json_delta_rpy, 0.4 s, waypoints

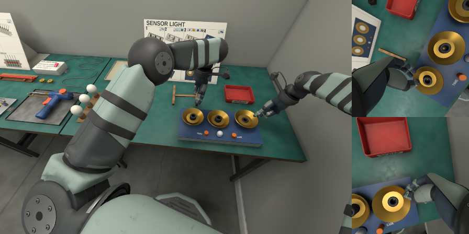R 578 -160 69, -46 59 -66, 54 -41 -74, 0, tips 13 36 104, 18 46 105, 6 45 105, -8 36 47. L 534 90 100, -68 2 -73, -73 -2 68, 15, tips 12 -26 104, 20 -53 105, 5 -53 105, -8 -34 56. Base. Head 22 54. Camera 123 27 546, 54 22 -81, 37 -93 0

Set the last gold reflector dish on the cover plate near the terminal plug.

{"right": {"position": {"x": 0.0, "y": 0.0, "z": -10.0}, "rotation": {"roll": -0.2, "pitch": 0.4, "yaw": 0.0}, "thumb": {"thumb_x": 2.4, "thumb_y": 33.0, "thumb_z": -20.0}, "index": {"index_x": -2.3, "index_y": -17.8, "index_z": -9.0}, "middle": {"middle_x": -2.4, "middle_y": -16.8, "middle_z": -10.4}, "ring": {"ring_x": 0.0, "ring_y": 0.1, "ring_z": 0.0}}, "left": {"position": {"x": 0.0, "y": -0.9, "z": 0.9}, "rotation": {"roll": -0.1, "pitch": 0.2, "yaw": 0.0}, "grip": 0.19, "thumb": {"thumb_x": -0.2, "thumb_y": 0.2, "thumb_z": 0.1}, "index": {"index_x": 0.1, "index_y": -0.3, "index_z": 0.0}, "middle": {"middle_x": 0.0, "middle_y": -0.1, "middle_z": 0.0}, "ring": {"ring_x": 0.0, "ring_y": 0.2, "ring_z": 0.1}}, "base": {"forward": 0.2, "left": 0.6, "turn_left": 0.0}}
